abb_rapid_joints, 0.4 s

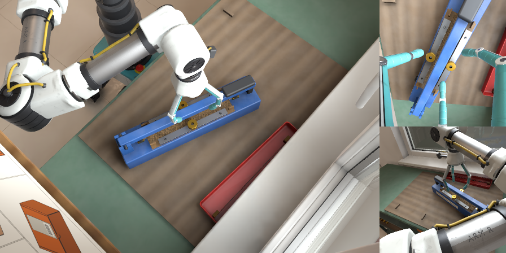R joints 102 59 -75 119 103 -104 96, 531 -254 149, -3 4 -100, 83 -56 -5, 89, tips 0 -51 200, 44 25 199, -44 25 199. Torso joints 241. Base. Camera 818 -594 1136, -24 27 -93, 82 57 -5
MoveAbsJ [101.5,59.0,-74.9,118.8,103.1,-103.6,96.1], vmax, fine, tool0;
g_MoveTo 88.9;
Set_thumb [0.0,-51.1,199.5];
Set_index [44.2,25.2,199.2];
Set_middle [-43.8,25.1,199.2];
Set_torso [240.8];
Set_base [0.0,0.0,0.0];

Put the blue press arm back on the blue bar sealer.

MoveAbsJ [115.7,60.7,-74.4,122.1,117.5,-109.2,102.1], vmax, fine, tool0;
g_MoveTo 89.8;
Set_thumb [0.0,-51.5,199.5];
Set_index [44.9,25.4,199.2];
Set_middle [-44.5,25.3,199.2];
Set_torso [237.1];
Set_base [0.1,0.0,0.0];
